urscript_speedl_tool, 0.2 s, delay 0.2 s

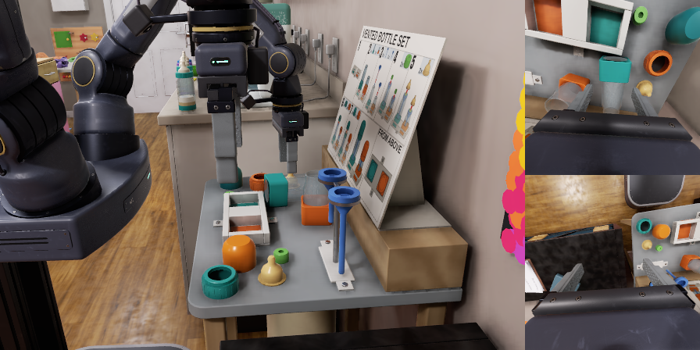R -41 153 474, 0 100 0, -1 0 100, 110. L 46 332 942, 0 100 -1, -17 1 99, 72. Base. Camera 432, -1 36 93, 100 3 0

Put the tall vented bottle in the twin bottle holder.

speedl(in_tool([0.000, 0.000, 0.000, 0.00, 0.00, 0.00]), a=5) # right
rq_move(0) # right
speedl(in_tool([-0.006, 0.001, 0.008, 0.00, 0.00, -0.03]), a=5) # left
rq_move(88) # left
set_base([0.000, 0.000, 0.00])
